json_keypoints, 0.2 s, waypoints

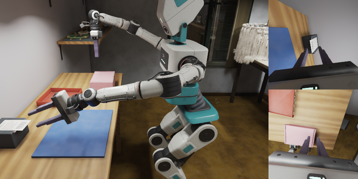R 562 -235 1012, 0 0 -100, -5 -100 0, 29. L 763 409 907, 92 -6 -38, 38 -3 93, 48. Base. Camera 419 1142 1351, -8 -91 -40, -100 8 0
{"right": {"points": [562.3, -235.9, 1131.9, 563.4, -210.9, 1012.0, 560.8, -259.8, 1011.8]}, "left": {"points": [652.5, 416.4, 952.5, 776.2, 407.7, 938.7, 750.4, 409.7, 875.4]}, "base": [0.0, 0.0, 0.000]}

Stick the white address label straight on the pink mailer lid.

{"right": {"points": [562.4, -235.9, 1131.8, 563.5, -210.9, 1012.0, 560.8, -259.8, 1011.7]}, "left": {"points": [662.4, 415.7, 948.9, 786.1, 407.0, 935.0, 760.3, 409.0, 871.8]}}
